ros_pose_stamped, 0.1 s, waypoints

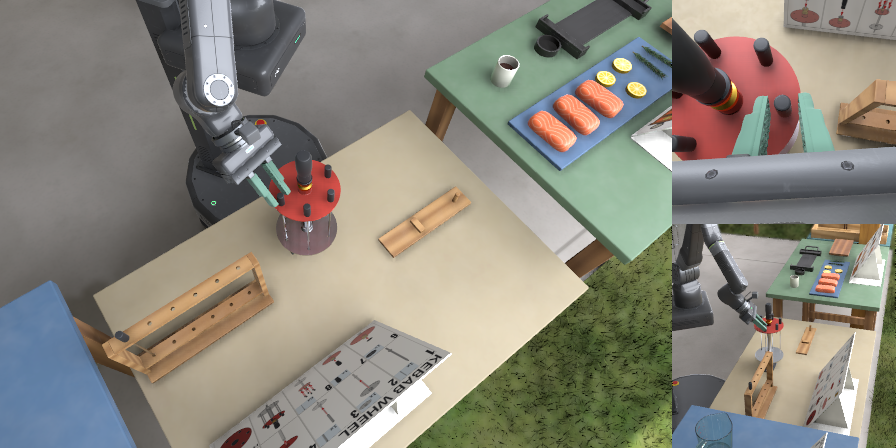R 354 -446 269, 64 -20 -74, -31 -95 -1, 24. Base. Camera 587 -812 1000, -13 43 -89, 93 36 3
pose: {position: {x: 0.3536, y: -0.4457, z: 0.2686}, orientation: {x: 0.922, y: -0.147, z: 0.353, w: 0.053}}
gripper: {position: 0.0236}
base: {forward: 0.0000, left: 0.0000, turn_left: 0.000}

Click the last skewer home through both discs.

pose: {position: {x: 0.3446, y: -0.4431, z: 0.2787}, orientation: {x: 0.922, y: -0.149, z: 0.352, w: 0.056}}
base: {forward: -0.0001, left: -0.0002, turn_left: 0.000}
